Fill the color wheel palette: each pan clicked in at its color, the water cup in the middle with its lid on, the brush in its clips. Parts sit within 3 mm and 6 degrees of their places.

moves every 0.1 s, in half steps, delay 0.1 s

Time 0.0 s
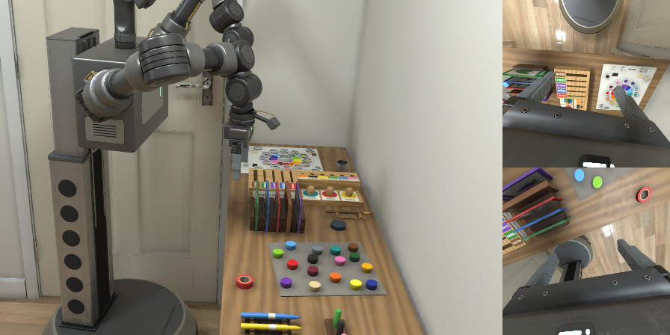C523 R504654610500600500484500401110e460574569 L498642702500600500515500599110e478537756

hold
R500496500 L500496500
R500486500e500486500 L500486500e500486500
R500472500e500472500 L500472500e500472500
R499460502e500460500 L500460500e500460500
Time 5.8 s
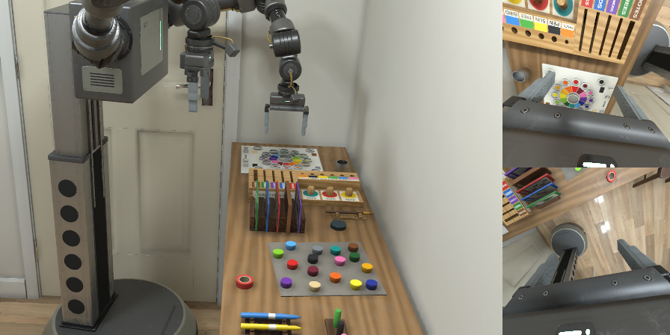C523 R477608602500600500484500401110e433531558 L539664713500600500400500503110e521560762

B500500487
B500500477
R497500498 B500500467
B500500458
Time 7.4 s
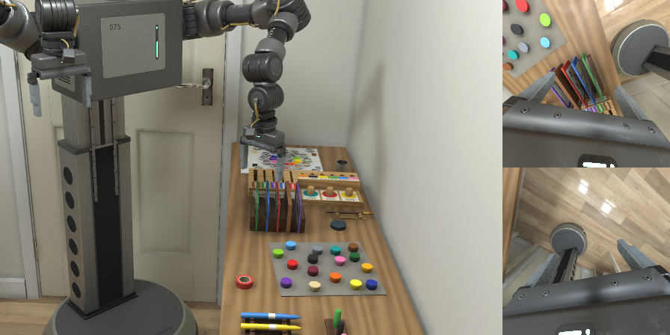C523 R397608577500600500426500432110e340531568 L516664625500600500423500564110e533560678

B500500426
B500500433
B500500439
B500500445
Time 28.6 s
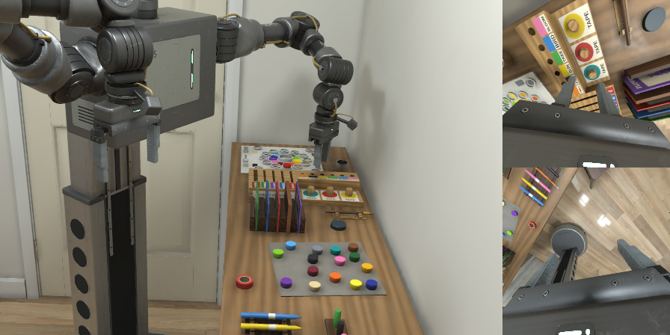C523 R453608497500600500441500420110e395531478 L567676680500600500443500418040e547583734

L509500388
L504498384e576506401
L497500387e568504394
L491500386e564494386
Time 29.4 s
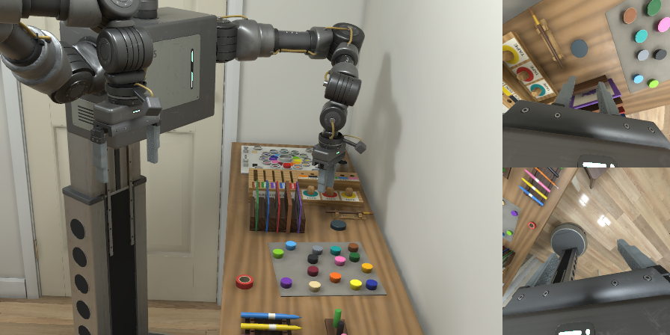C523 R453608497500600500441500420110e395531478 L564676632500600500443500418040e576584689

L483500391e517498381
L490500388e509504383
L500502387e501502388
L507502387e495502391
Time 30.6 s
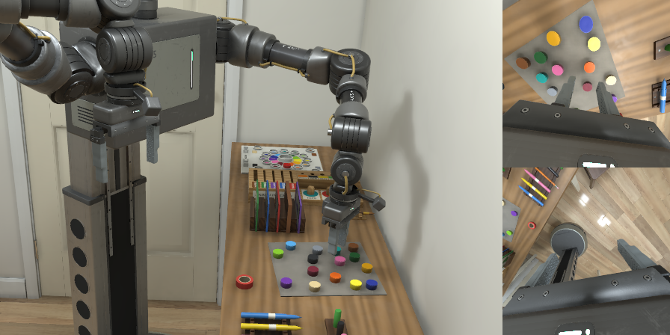C523 R453608497500600500441500420110e395531478 L565686565500600500444500417040e570588621

L503550499
L502532504
L501518503
L500510500
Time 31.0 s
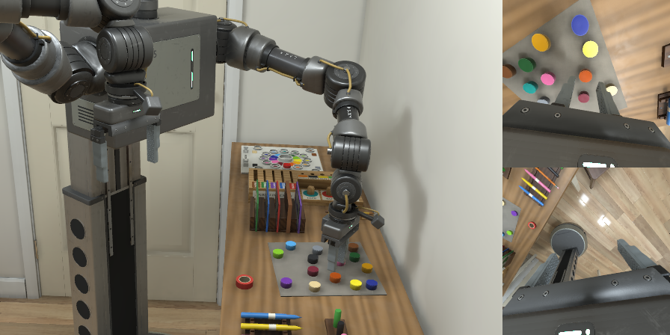C523 R453608497500600500441500420110e395531478 L565695564500600500444500417040e567596617

hold
hold
hold
hold
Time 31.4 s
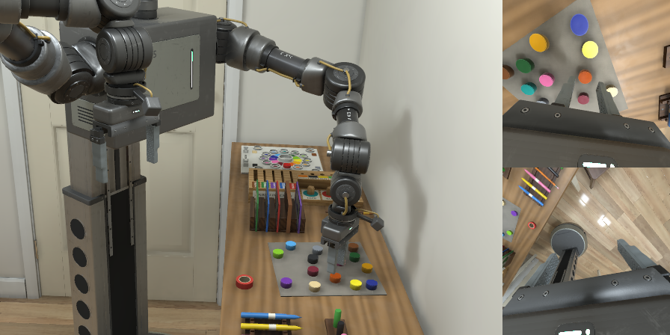C523 R453608497500600500441500420110e395531478 L565696564500600500444500417040e566597617

hold
L502512501
L502526504
L502532504
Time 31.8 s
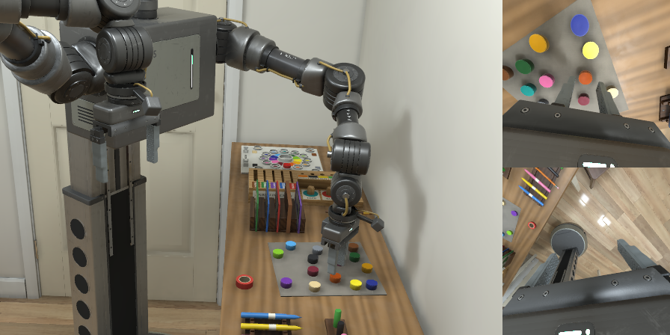C523 R453608497500600500441500420110e395531478 L565698564500600500444500417040e566597617

L501530503
L500520500
L498512499
L500504500
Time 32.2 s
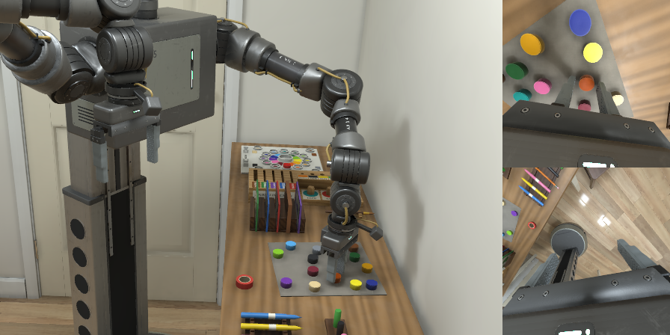C523 R453608497500600500441500420110e395531478 L566703564500600500444500417040e565601616

hold
L500500500500500500460
L500500500
hold
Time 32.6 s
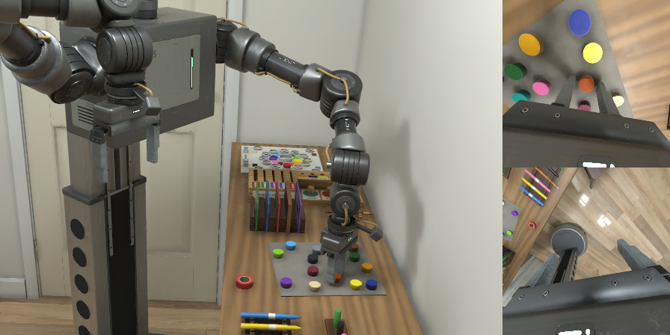C523 R453608497500600500441500420110e395531478 L565704564500600500444500417034e565602616

hold
hold
hold
L500484500
L499466502
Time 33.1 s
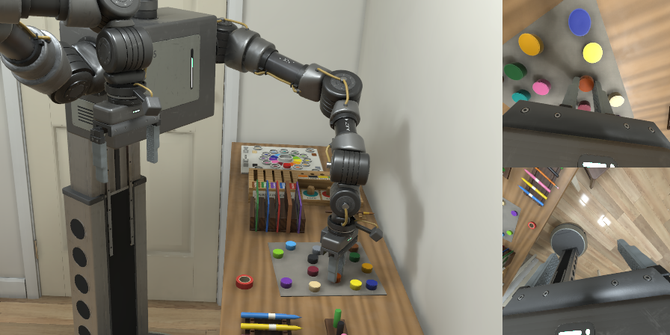C523 R453608497500600500441500420110e395531478 L565703565500600500444500417025e565602616

L500438507
L497418520
L497414547
L495426577501498503500
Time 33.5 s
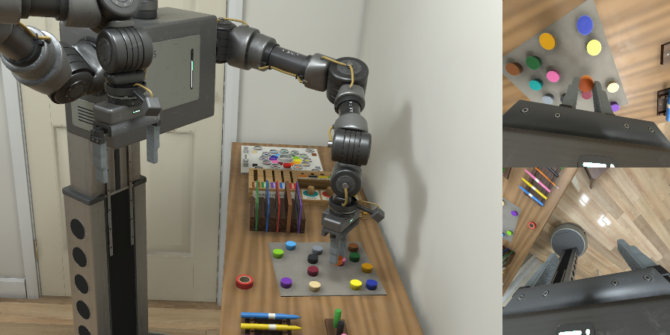C523 R453608497500600500441500420110e395531478 L565689567501600500444500417025e569594620

L495440596
L496450606e532458596
L492464611502498501500e525456596
L491472612e519462599
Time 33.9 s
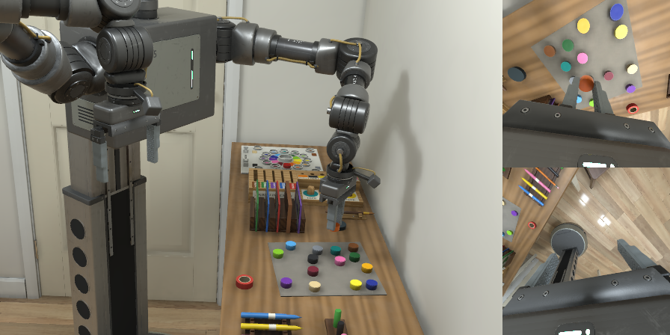C523 R453608497500600500441500420110e395531478 L565677587500600499445499417025e576585638

L490482614
L491490617
L494498619500498500500
L503500617500498500500
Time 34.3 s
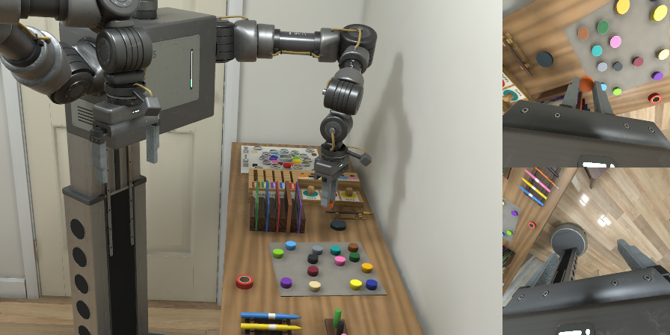C523 R453608497500600500441500420110e395531478 L563674611500600500445500416025e580579660

L510500617
L514500614502498501500
L519500610
L522500613e458496620
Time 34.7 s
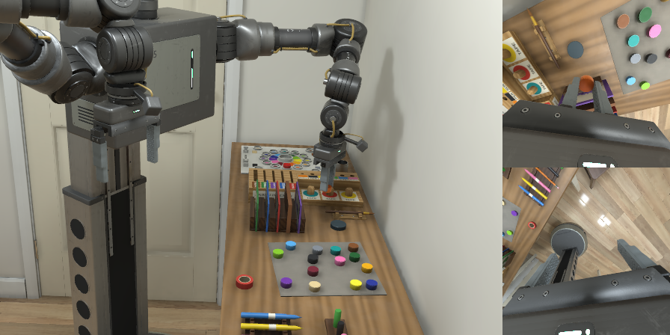C523 R453608497500600500441500420110e395531478 L565674635500600500447500415025e577580686

L516500614e450496615
L511500615500498500500
L504500615
L496500616
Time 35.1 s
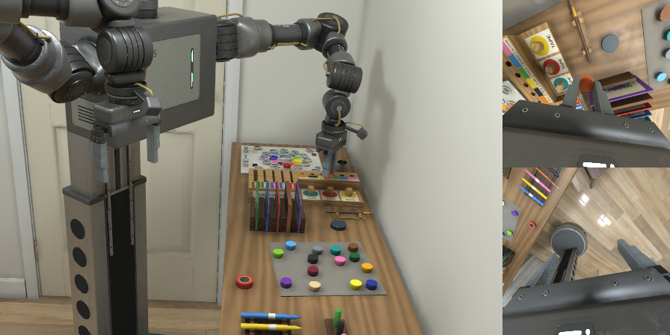C523 R453608497500600500441500420110e395531478 L569674659500600499447499415025e566580711

L488500615
L482500612501498498500
L476500610
L468500608502498501500
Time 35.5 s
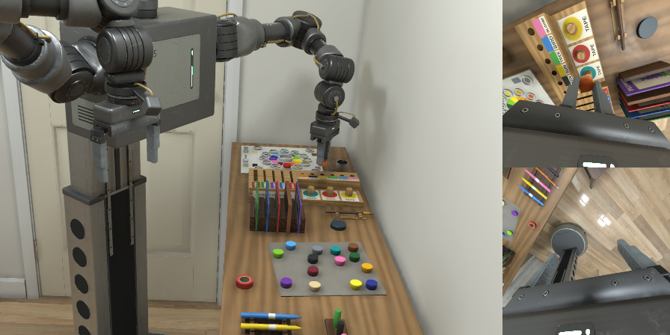C523 R453608497500600500441500420110e395531478 L567674683500600500448500415025e549582733

L461502608502498501500
L460504607500498500500e398490559
L465510610500498500500e405474547
L473514612
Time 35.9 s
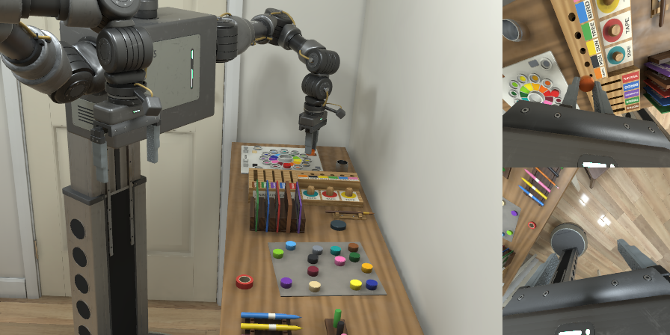C523 R453608497500600500441500420110e395531478 L559675705500600499449499414025e527583747

L482520612501498498500
L487530608
L492544601e463504510
Re500502500 L494558586500498500500e481514505
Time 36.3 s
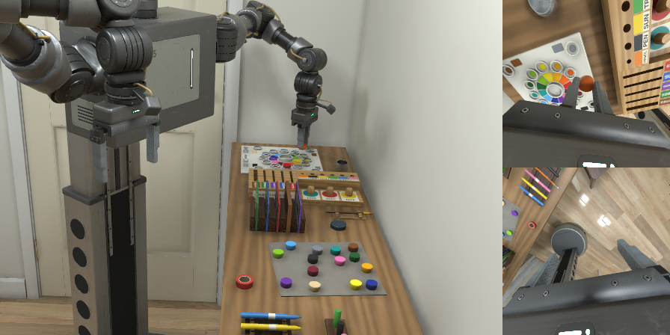C523 R453608497500600500441500420110e395531478 L556680728500600500450500413025e511580754

L497566554e504520498
L499566525e518522494
L501548503
L498530499
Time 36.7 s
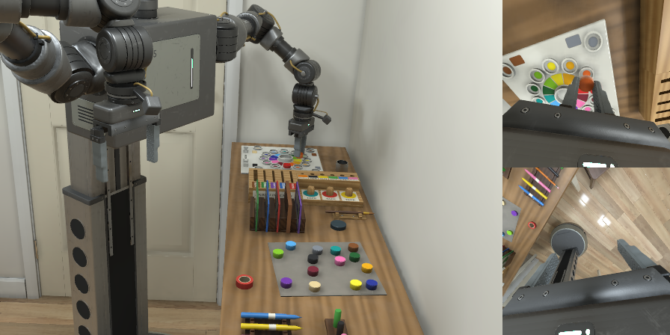C523 R453608497500600500441500420110e395531478 L555695738500600500451499413025e512584753

L499516497
L500508500
hold
L500500500
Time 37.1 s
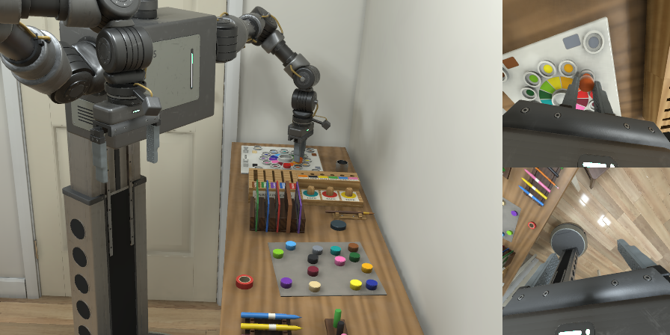C523 R453608497500600500441500420110e395531478 L555697738500600500451500413025e513585753

hold
hold
L498508499
L498516499
L499520497
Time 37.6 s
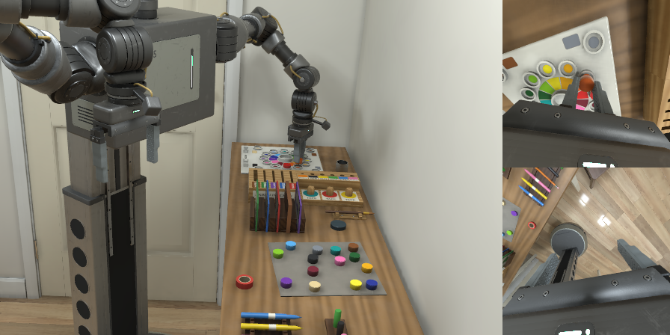C523 R453608497500600500441500420110e395531478 L555698738500600500451500413025e513585753

L501518498
L500518500
L500518500
L500516500
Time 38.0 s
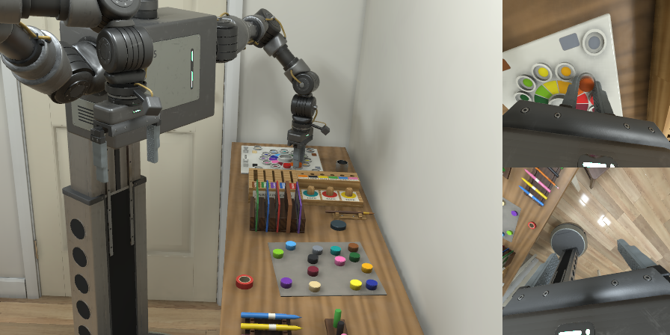C523 R453608497500600500441500420110e395531478 L555702738500600500451500413025e516586752

L500520500
L500522500
L500520500
L500514500
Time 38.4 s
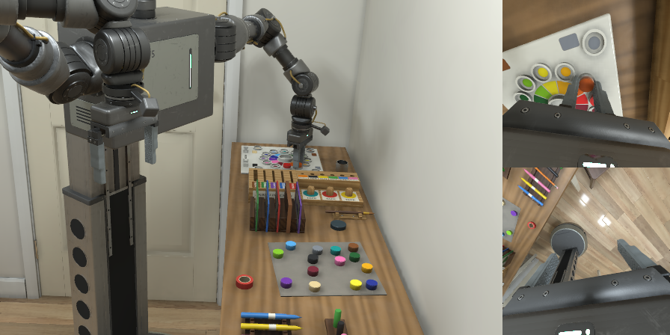C523 R452608496500600500441500420110e395531477 L555702738501600500451501413026e517586752

L500506500
L500504500
Le497506501
hold
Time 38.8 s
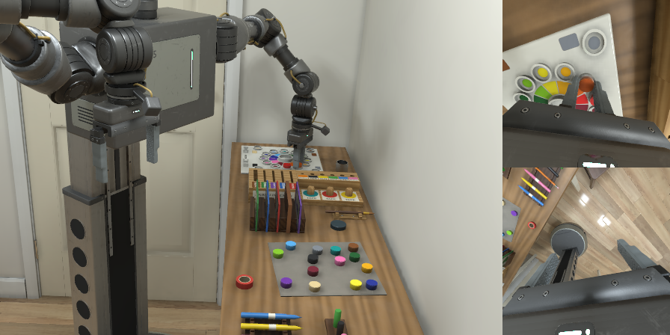C523 R453608497500600500441500420110e395531478 L555702738500600500451500413026e516586752

hold
L500500500
L500498500
hold
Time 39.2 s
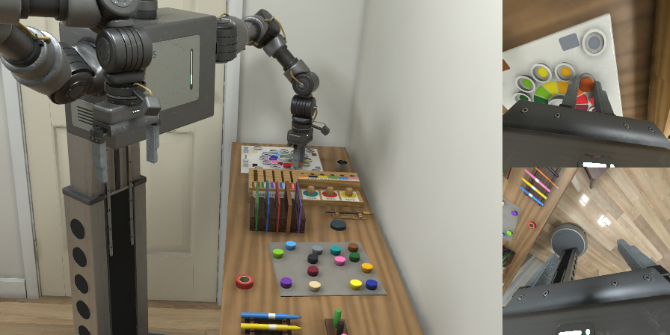C523 R453608497500600500441500420110e395531478 L555702738500600500451500413026e516587752

hold
L498498499
hold
L500498500
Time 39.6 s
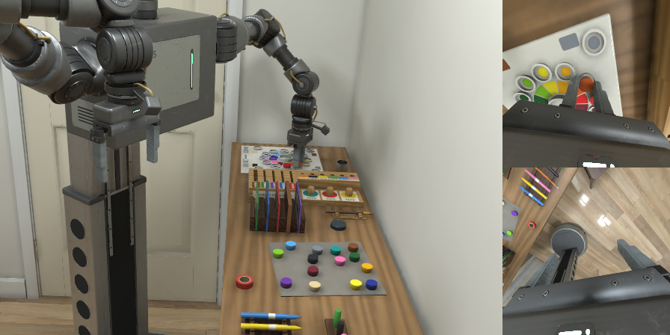C523 R453608497500600500441500420110e395531478 L555702738500600500451500413026e516586752

L500496500
L500494500
L498494499
hold
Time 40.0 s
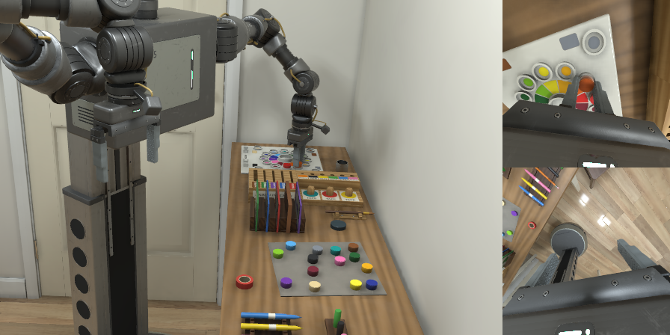C523 R453608497500600500441500420110e395531478 L555701738500600500451500413026e515586752

L500504500
L502508501
L503506499
hold
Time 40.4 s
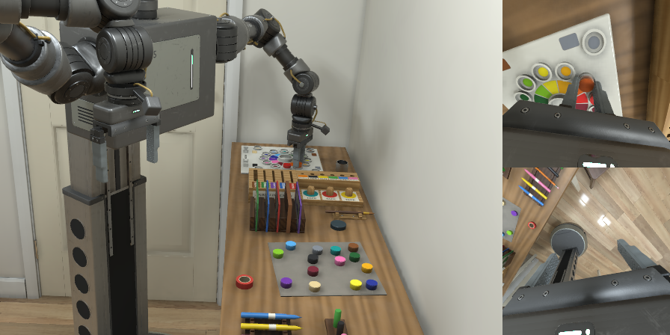C523 R453608497500600500441500420110e395531478 L555702738500600500451500413026e516586752

hold
L498500499500500500514
hold
hold
hold
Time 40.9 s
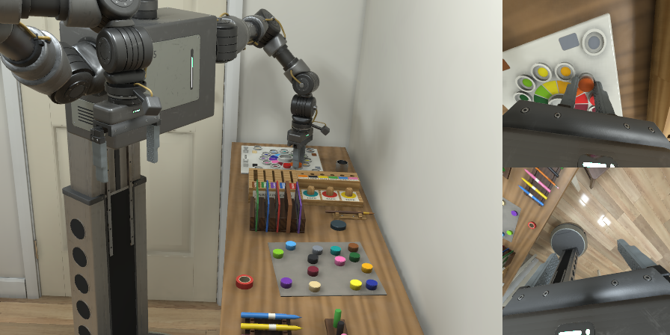C523 R453608497500600500441500420110e395531478 L555702738500600500451500413036e516586752

L500498500
L500492500
L500486500
L500482500
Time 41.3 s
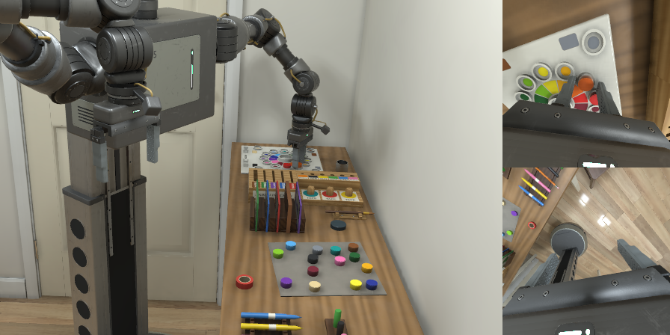C523 R453608497500600500441500420110e395531478 L555701738500600500451500413040e516586752

L500484500
hold
L500498500
hold
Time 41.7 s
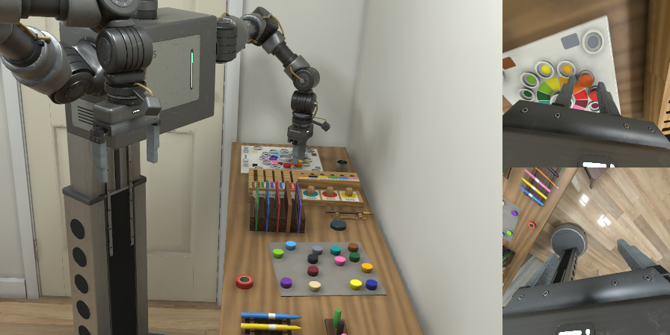C523 R453608497500600500441500420110e395531478 L555698738500600500451500413040e514585753

L500500500500500500473
hold
hold
hold
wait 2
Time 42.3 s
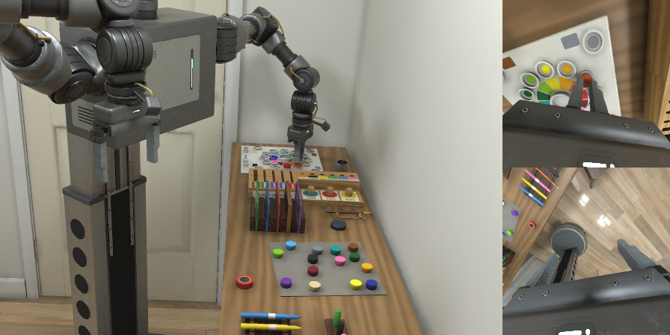C523 R453608497500600500441500420110e395531478 L555698738500600500451500413013e514585753

L500502500
L500506500
L500508500
L500508500
L500506500
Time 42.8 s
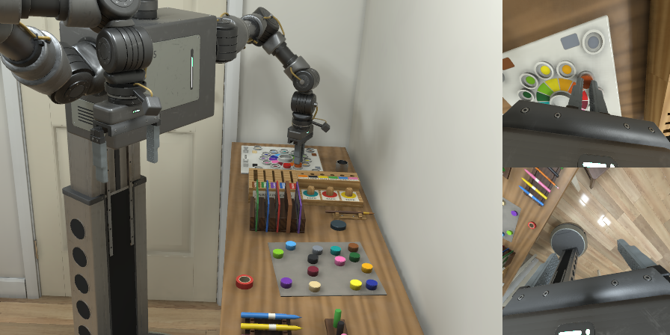C523 R453608497500600500441500420110e395531478 L555699738500600500451500413013e515585752

L500504500
hold
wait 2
L500510500
L500518500
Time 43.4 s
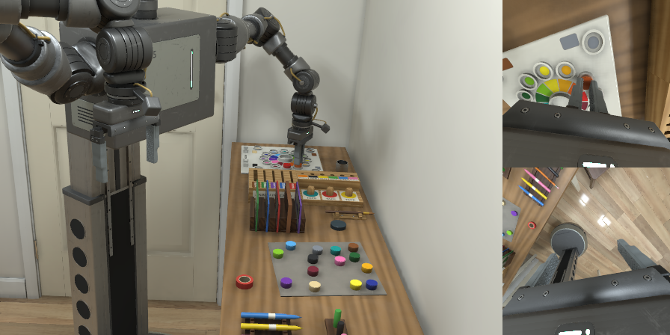C523 R453608497500600500441500420110e395531478 L555700738500600500451500413013e515585752

L500524500e507512497
L499530502
hold
L500524500
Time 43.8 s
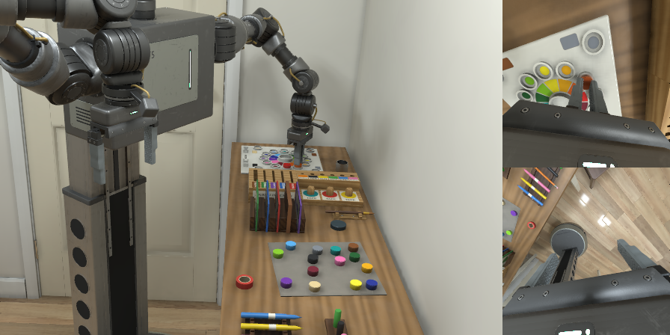C523 R452608496500600500441500420110e395532478 L555700738501600501451501413013e516586752

L500516500
L500508500
L500506500
hold
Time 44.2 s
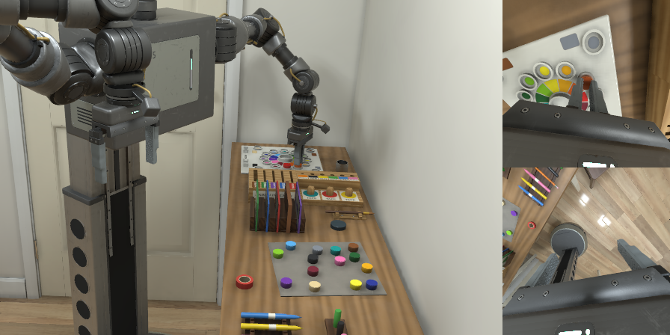C523 R453608497500600500441500420110e395532478 L555700738500600500451500413013e515586752

hold
hold
L500498500
L500492500
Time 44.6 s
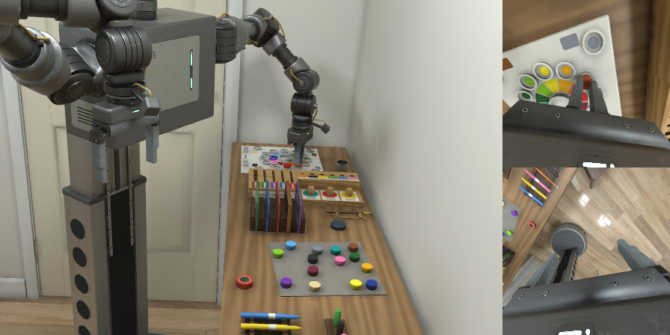C523 R453608497500600500441500420110e395531478 L555700738500600500451500413013e515586752

L500478500
L498466496500500500527
L504448479500502500500
L509438459500506500500e491484504
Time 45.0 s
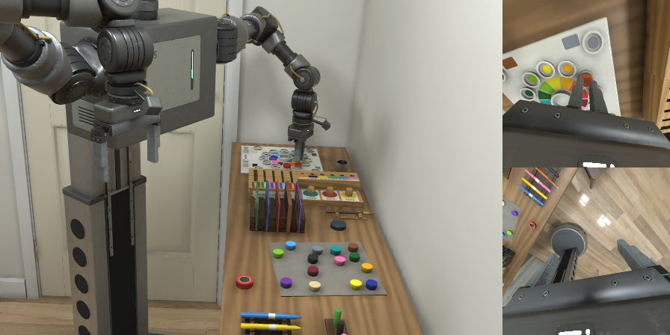C523 R453608497500600500441500420110e395531478 L555696738500600500451500413019e513584753

L517452428500508500500e518496494
L522478403500510500500e547506485
L526494389500510500500e572508474
L526500387500510500500e586508464
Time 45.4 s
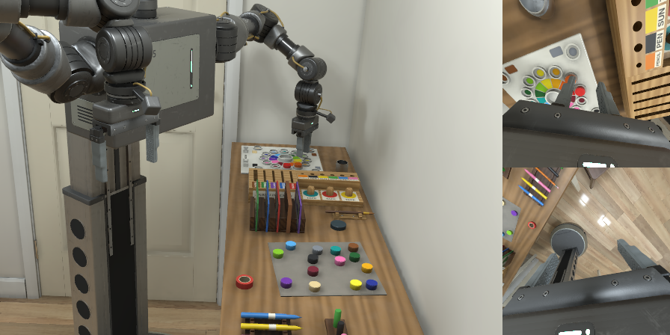C523 R453608497500600500441500420110e395531478 L558687724500600500446500416040e516583752

L523500387500510500500e590508457
L523500387500510500500
L523500387499510502500
L524500390499510502500
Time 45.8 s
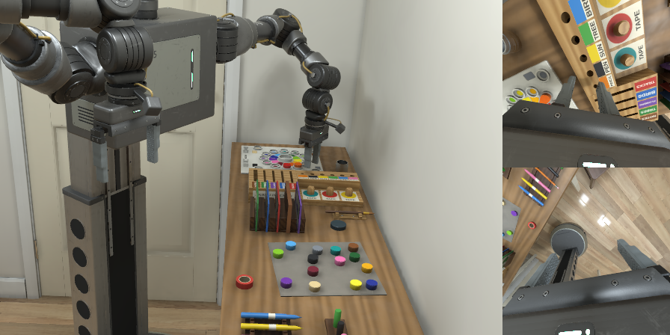C523 R453608497500600500441500420110e395531478 L563687700500600500440500420040e535584743

L524500390500510500500
L525500388500510500500
L525500388500510500500e588502404
L525500388500510500500e580498401
